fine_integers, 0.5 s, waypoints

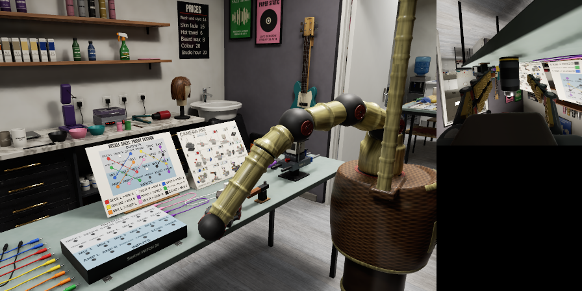R 459 454 59, 47 -84 -26, 88 48 0, 84. Base. Camera -240 1340 629, 61 -74 -27, -77 -64 -1
45859,45427,5923,9663,16354,-7374,8402,0,0,0

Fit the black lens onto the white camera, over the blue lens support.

48645,40565,4309,9663,16363,-7368,8405,-12,-5,2
